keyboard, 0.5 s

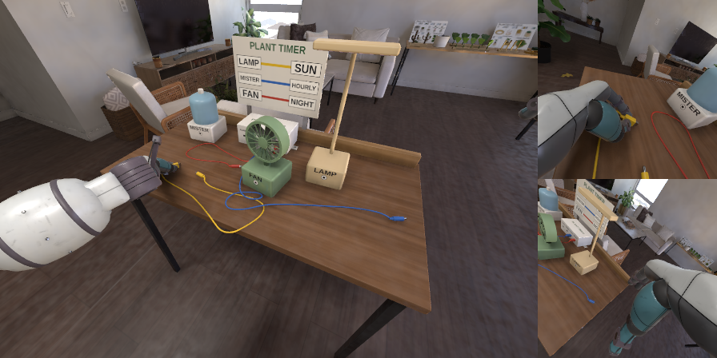R 421 139 256, 0 100 0, 7 0 100, 119, tips 21 -14 152, 30 130 154, 6 130 155. L -328 463 584, 37 64 67, 91 -10 -40, 0, tips 23 -64 147, 30 -88 157, 9 -54 93. Base. Camera 478, 0 66 75, 100 0 0

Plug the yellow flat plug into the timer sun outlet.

L> d13 r36 w3 k2 q2 l3
